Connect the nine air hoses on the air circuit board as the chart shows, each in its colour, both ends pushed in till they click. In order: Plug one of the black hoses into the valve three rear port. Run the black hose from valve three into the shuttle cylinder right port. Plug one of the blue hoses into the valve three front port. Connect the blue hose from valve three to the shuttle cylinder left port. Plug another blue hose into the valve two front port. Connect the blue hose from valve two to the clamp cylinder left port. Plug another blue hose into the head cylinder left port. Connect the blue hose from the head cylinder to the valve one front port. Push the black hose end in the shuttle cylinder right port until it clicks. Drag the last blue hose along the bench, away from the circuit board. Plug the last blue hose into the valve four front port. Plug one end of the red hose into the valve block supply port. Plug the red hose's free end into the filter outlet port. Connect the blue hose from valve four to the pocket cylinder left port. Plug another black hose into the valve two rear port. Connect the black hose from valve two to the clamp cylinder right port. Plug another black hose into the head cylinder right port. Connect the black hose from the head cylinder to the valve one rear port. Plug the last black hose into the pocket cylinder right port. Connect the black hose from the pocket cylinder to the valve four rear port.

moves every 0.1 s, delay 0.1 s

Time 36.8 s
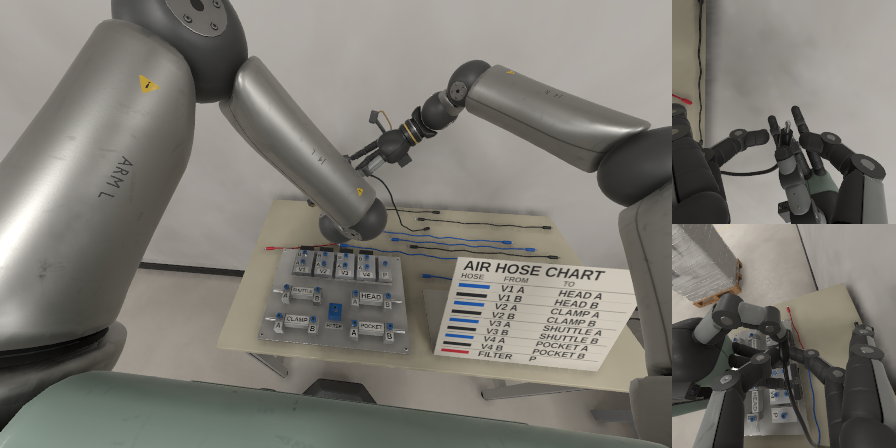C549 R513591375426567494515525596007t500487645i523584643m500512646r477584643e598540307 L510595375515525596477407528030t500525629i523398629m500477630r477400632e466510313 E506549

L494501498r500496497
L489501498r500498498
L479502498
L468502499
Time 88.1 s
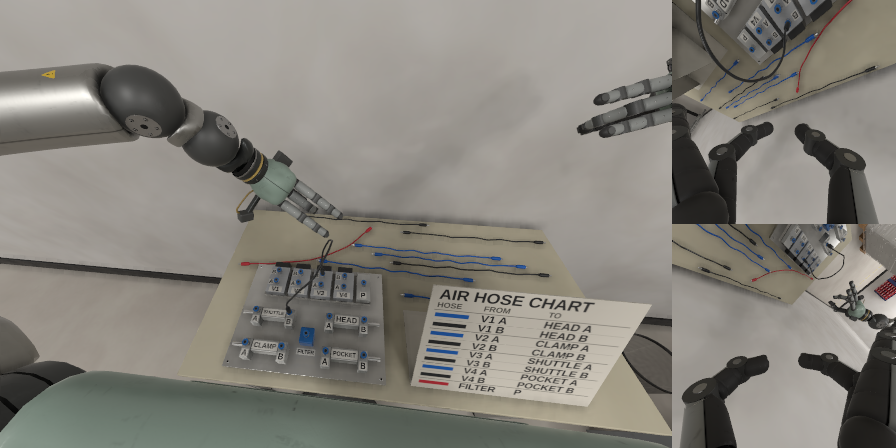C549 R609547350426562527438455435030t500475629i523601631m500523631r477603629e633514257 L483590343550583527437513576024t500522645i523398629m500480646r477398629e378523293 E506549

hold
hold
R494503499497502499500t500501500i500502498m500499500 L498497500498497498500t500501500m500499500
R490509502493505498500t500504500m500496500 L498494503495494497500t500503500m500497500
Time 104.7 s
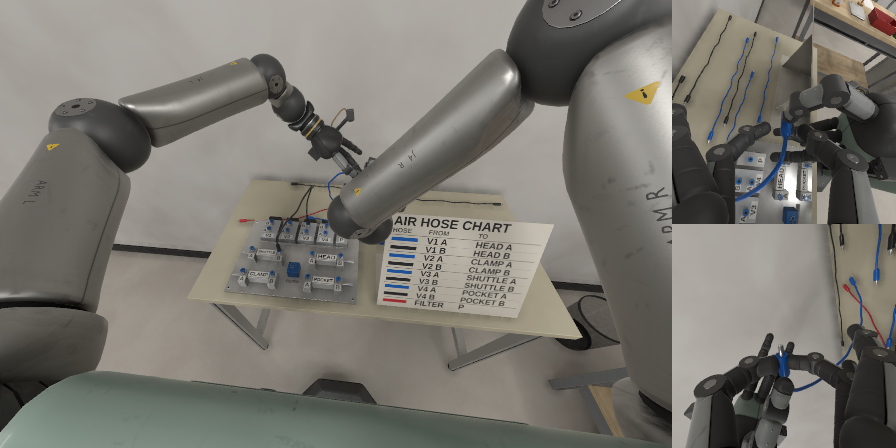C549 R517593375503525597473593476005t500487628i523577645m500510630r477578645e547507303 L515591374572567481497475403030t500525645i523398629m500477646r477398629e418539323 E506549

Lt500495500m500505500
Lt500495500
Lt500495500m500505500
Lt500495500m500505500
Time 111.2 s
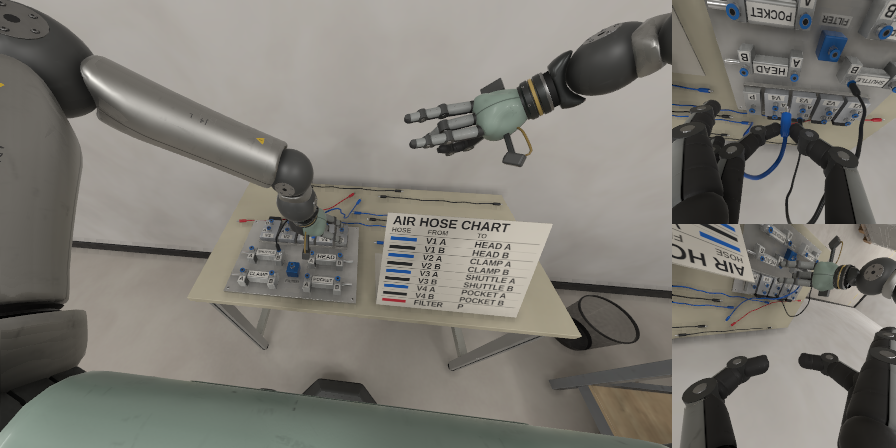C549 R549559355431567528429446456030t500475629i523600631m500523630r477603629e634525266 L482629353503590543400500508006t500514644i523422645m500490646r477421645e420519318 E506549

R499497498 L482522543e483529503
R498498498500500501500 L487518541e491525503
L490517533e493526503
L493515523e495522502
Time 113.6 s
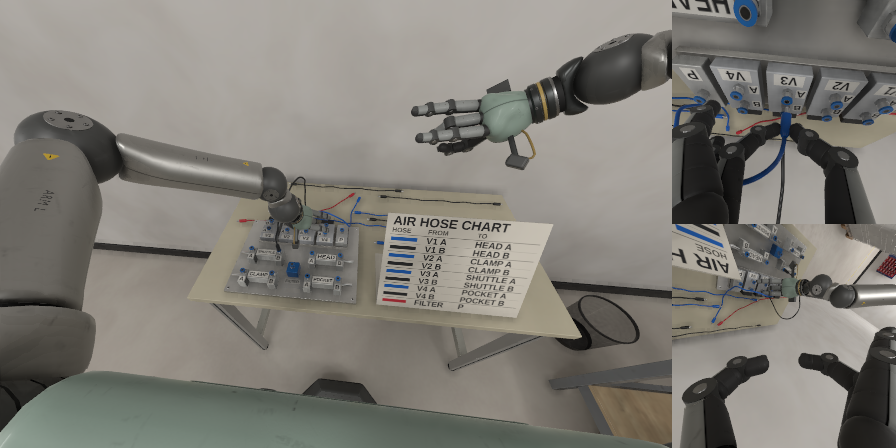C549 R548558354426561527434441454030t500475629i523600631m500523630r477603629e636528264 L473647377508585553401504509006t500514644i523422645m500490646r477421645e408542320 E506549

L500501499
hold
hold
hold
hold
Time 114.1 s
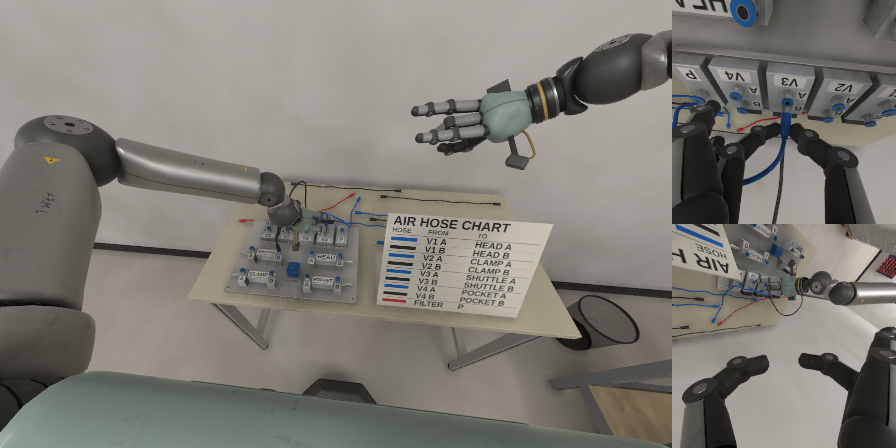C549 R548558354426561527434441454030t500475629i523600631m500523630r477603629e636528264 L473648377509583555401505509006t500514644i523422645m500490646r477421645e406543319 E506549

L499500498
L499501497
L500503497
L500504497e498510500
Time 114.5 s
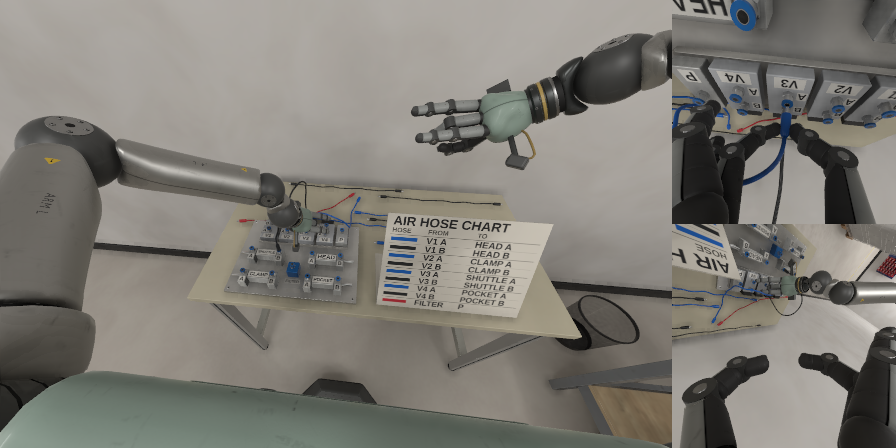C549 R548558354426561527434441454030t500475629i523600631m500523630r477603629e636528264 L474648377509583555401505509006t500514644i523422645m500490646r477421645e406543319 E506549

L499504498e496512499
L498503499e497510500
hold
hold
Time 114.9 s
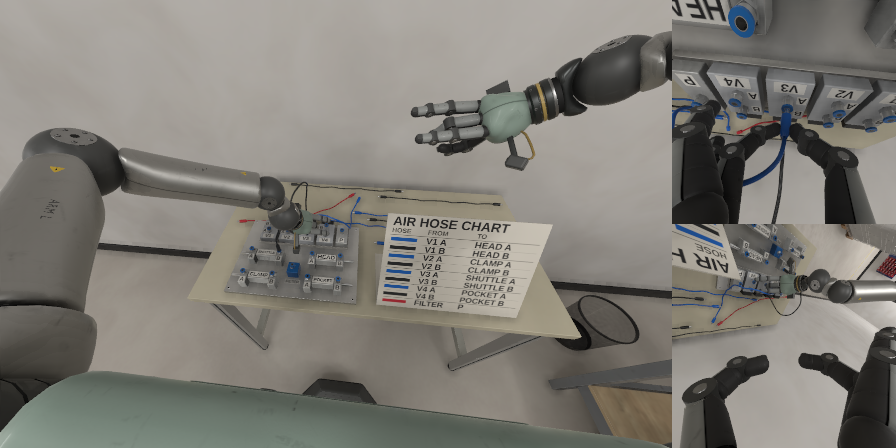C549 R548558354426561527434441454030t500475629i523600631m500523630r477603629e636528264 L474650376509583555401505509006t500514644i523422645m500490646r477421645e405547319 E506549

hold
L499500499t500477488i500499500m500533479r500501500
Lt500475486m500536476
L498502500t500474486r500501500
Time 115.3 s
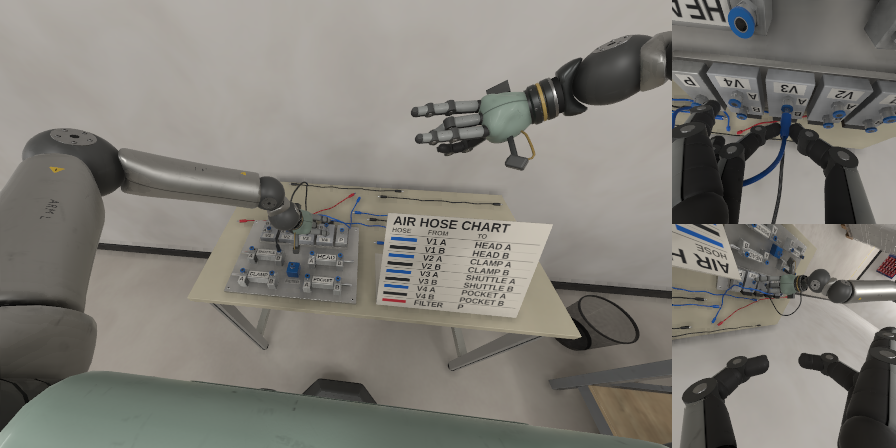C549 R548558354426561527434441454030t500475629i523600631m500523630r477603629e636528264 L474650376509583555401505509006t500514644i523422645m500490646r477421645e405548319 E506549

L498505500i500501500
L499508499t500475487
L499509499
L498509499
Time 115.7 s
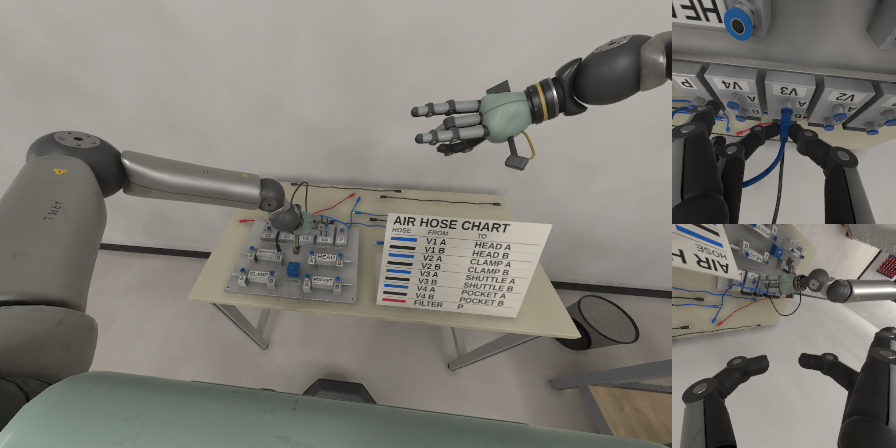C549 R548558354426561528434441454030t500475629i523600631m500523630r477603629e636528265 L474651377509583555401505509006t500513644i523423645m500490646r477422645e405549319 E506549

L498509499
L498506499
L498502498
L499499498
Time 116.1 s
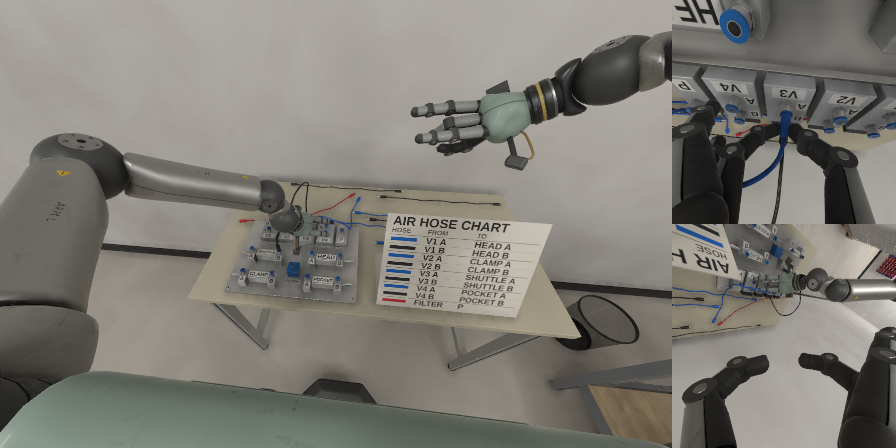C549 R548558355426561527434441454030t500475629i523600631m500523630r477603629e636528265 L473653377509583555401505509006t500513644i523423645m500490646r477422645e405549319 E506549

L499497498
hold
hold
Lt500478488i500497499m500533479r500498499
Lt500489495i500488494m500518490r500489494
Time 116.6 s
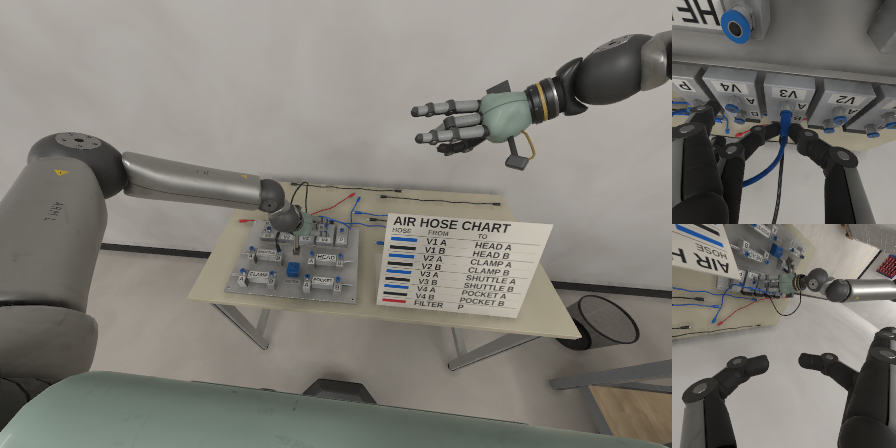C549 R548558354426561527434441454030t500475629i523600631m500523630r477603629e636528264 L473652376509583555401505510006t500513644i523423645m500490646r477422645e405549319 E506549

Lt500503500i500485492m500498499r500482490
Lt500508501i500482489m500490501r500482489
Lt500509501i500484489m500490501r500487491
Lt500508501m500490501r500491492
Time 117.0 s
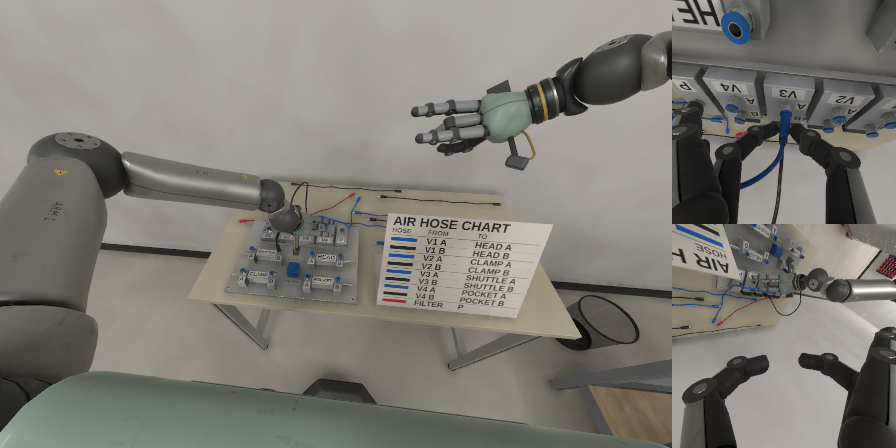C549 R548558354426561527434441454030t500475629i523600631m500523630r477603629e636528264 L473652376509583555401505510015t500517644i523406636m500485646r477405635e405549319 E506549

Lt500504500i500494495m500496500
R499500499 Lt500501500m500499500
L499498498m500501500
L499497495
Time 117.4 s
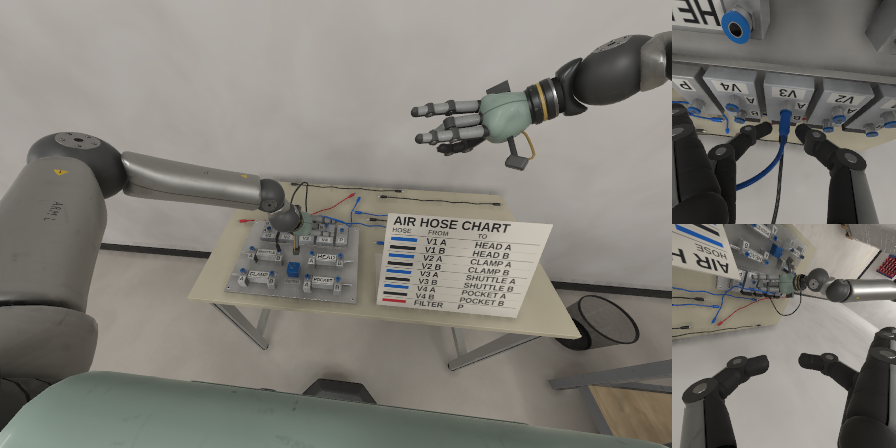C549 R548558354426561527434441454030t500475629i523600631m500523630r477603629e636528264 L473652376509583555401505509026t500522645i523398630m500479647r477398629e405549319 E506549

L499494490m500501500
L498491484
L498486478
L498482473e494488496
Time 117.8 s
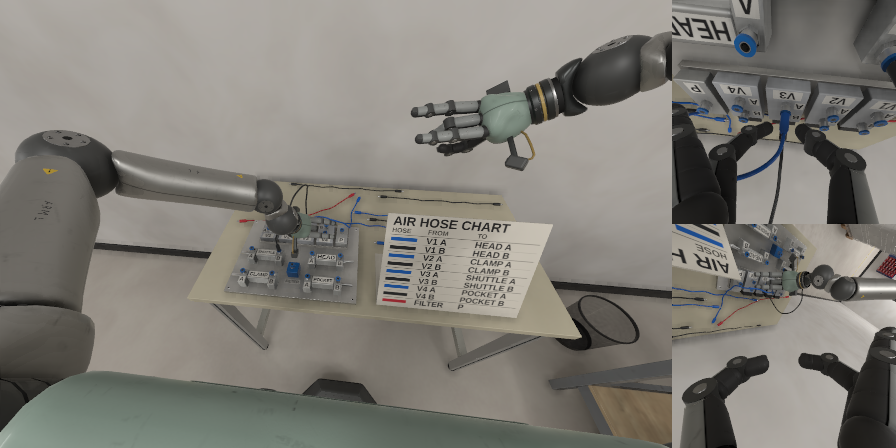C549 R548558354426561527434441454030t500475629i523600631m500523630r477603629e636528264 L473649371509583555401505509025t500522645i523398629m500480647r477398629e403548318 E506549

L498477471
L498474468
L498472467
L498472468500500500500r500500501e496481495
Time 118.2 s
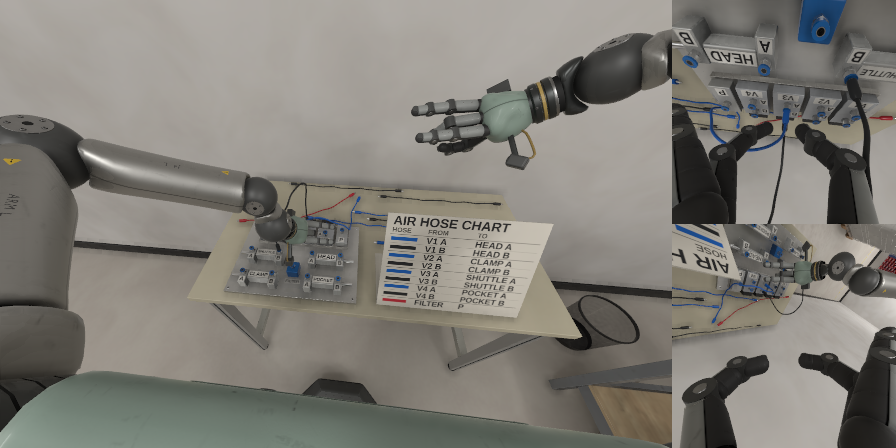C549 R548558354426561527434441454030t500475629i523600631m500523630r477603629e636528264 L472639359510583555401505510025t500522645i523398629m500480647r477398629e399542316 E506549

L498469471e498477495
L499461476e500473494
L499452485r500501500e500468491
L500443493e495463486
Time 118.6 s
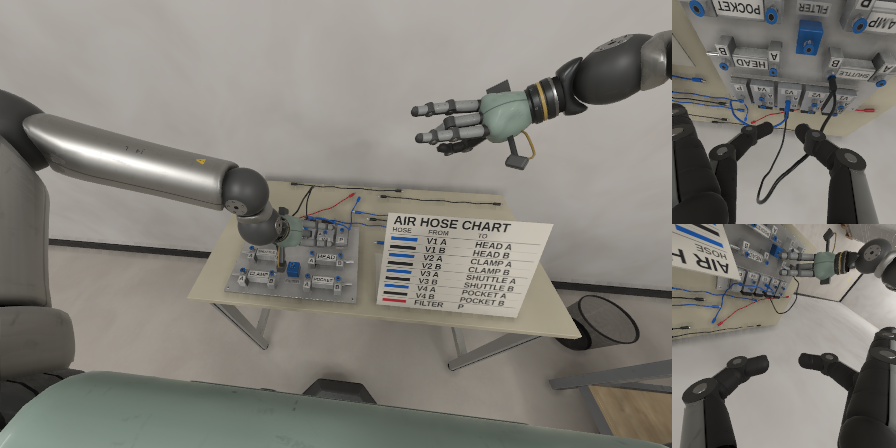C549 R548558354426561527434441454030t500475629i523600631m500523630r477603629e636528265 L472624348510583555401505510025t500522645i523398629m500480647r477397629e398532313 E506549

L500437497e494462482
L500438498r500496497e495455476
L500446499r500496496e498460477
L500460499e497475483
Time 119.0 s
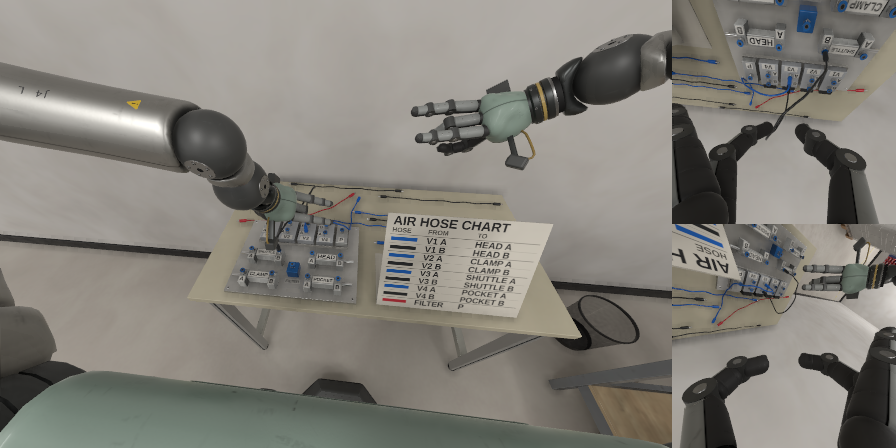C549 R548558354426561527434441454030t500475629i523600631m500523630r477603629e636528265 L471601347510583555401505510025t500522645i523398629m500480647r477401632e396515305 E506549

L500477499499500499500r500499499e497489490
L500490500e499496496
Le501500500
hold
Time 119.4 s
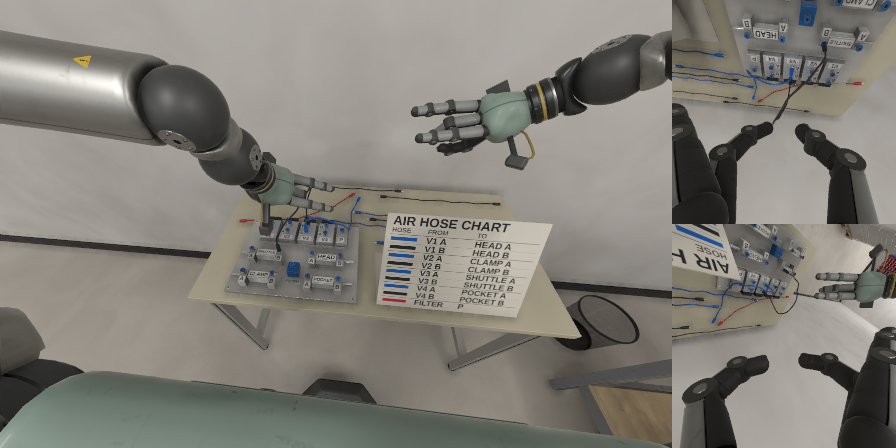C549 R548558355426561527434441454030t500475629i523600631m500523630r477603629e636528265 L472590347510583554401506510025t500522645i523398629m500480647r477397629e395508299 E506549

hold
hold
hold
B502501500
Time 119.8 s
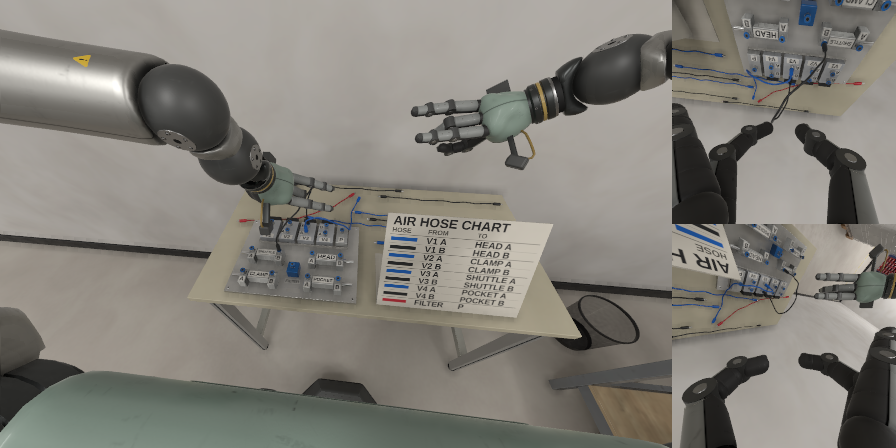C549 R548558354426561527434441454030t500475629i523600631m500523630r477603629e636528265 L472590347510583554401505510025t500522645i523398629m500480647r477398629e395508299 E506549

B509504500
B520508500
L498501502500500500500 B530512500
B538515500
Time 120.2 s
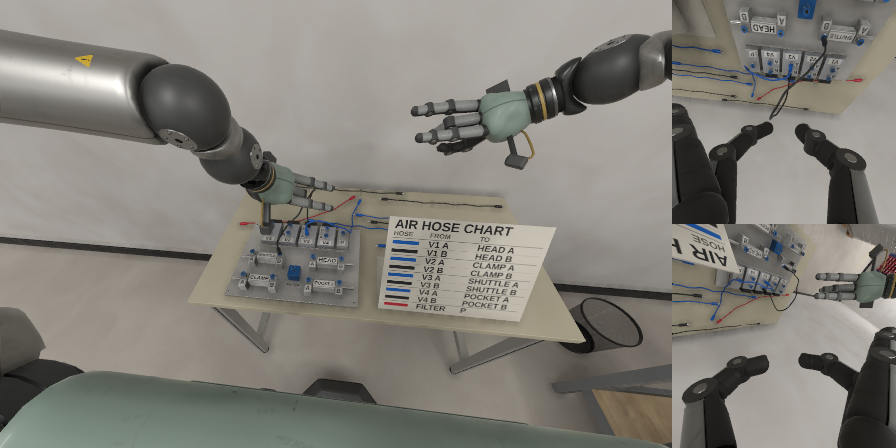C549 R548558355426561528434441454030t500475629i523600631m500523630r477603629e636528266 L471589348510583555401505510025t500522645i523398629m500480647r477398629e395508300 E506549

L497502503 B545518500
B549519500
B550520500
B550520500
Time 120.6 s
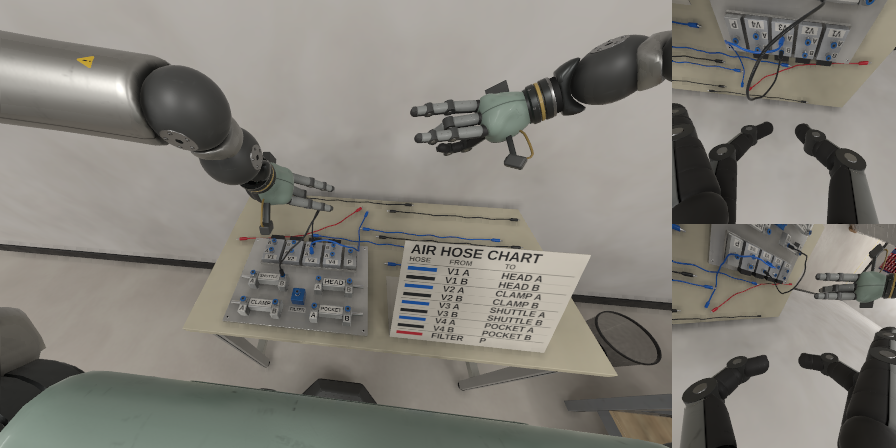C549 R548558355426561527434440455030t500475629i523600631m500523630r477603629e637528262 L472590347510583554401505510025t500522645i523398629m500480647r477398629e396508296 E506549

B546519499
B541517500
B534514500
B526510500
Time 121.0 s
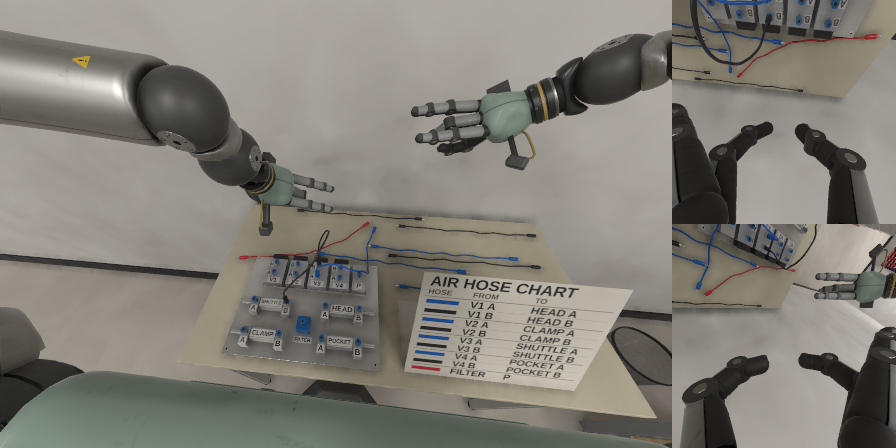C549 R548558354426562527434440455030t500475629i523600631m500523630r477603629e637528261 L472590346510583554401505510025t500522645i523398629m500480647r477398629e396508296 E506549

B515506500
hold
hold
hold
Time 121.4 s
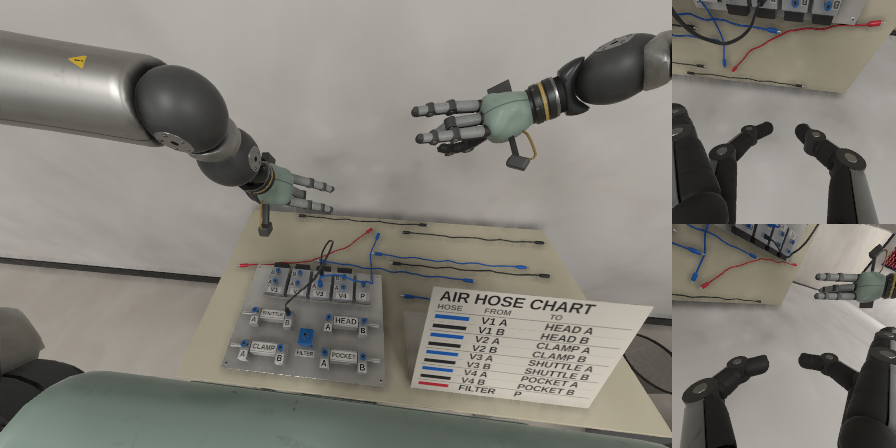C549 R548558353426562527434441454030t500475629i523600631m500523630r477603629e636528263 L471590346510583554401505510025t500522645i523398629m500480647r477398629e395507298 E506549

hold
hold
hold
hold
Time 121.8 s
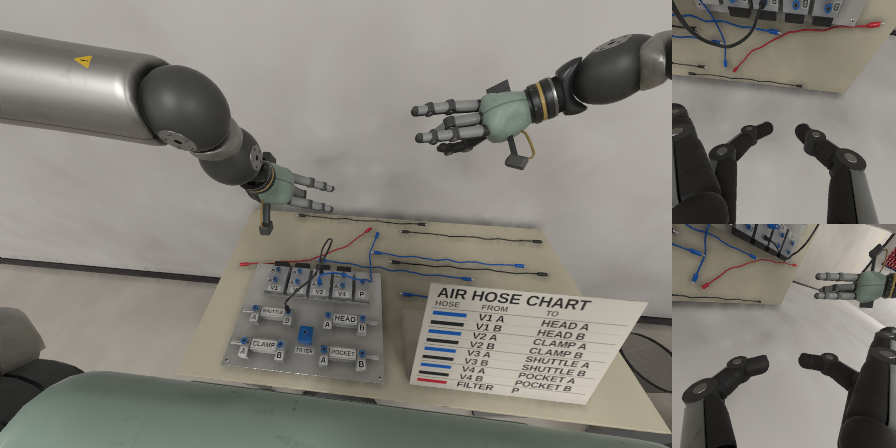C549 R548558355426561527434441454030t500475629i523600631m500523630r477603629e636528265 L471590347510583554401505510025t500522645i523398629m500480647r477398629e395508299 E506549

hold
hold
hold
R499504501502498498500t500502500i500502498m500498500 L500497500498498498500t500502500m500498500
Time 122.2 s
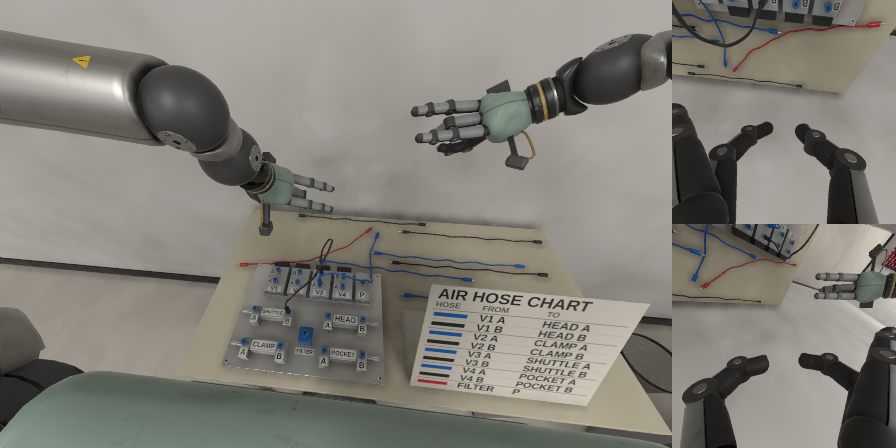C549 R548558354426561527434441454030t500475629i523600631m500523630r477603629e636528265 L471590347510583555401505510025t500522645i523398629m500480647r477398629e395508299 E506549

R498510504505495495500t500501500 L500494503496497494500m500497500
R497517506508492492500t500506498i500500499m500491496r500497503 L499489505493494490500
R497523507511489488500t500502500i500503497m500498500r500501500 L499485506490491486500
R497528509514486486500t500502499i500503497m500496499r500499501 L500481507487489483500t500501500
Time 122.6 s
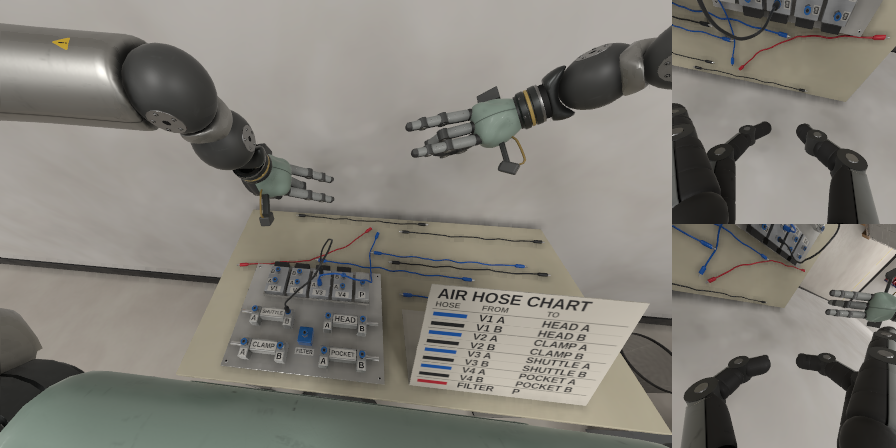C549 R548564356429565527434451444023t500478628i523598633m500518629r477602630e634527267 L472586348515586549401516502029t500524645i523398629m500477647r477398629e391509297 E506549

R496530510515484485500t500506498i500501499m500491497r500498502 L500480507486489481500
R497532510515483484500t500501501i500504496m500501502r500501499 L500479508485488480500
R498531510514482484500t500502500i500504497m500498500r500501499e484490519 L500479508485489480500
R498530510513481484500t500498502m500506503r500502498 L500480508485489481500
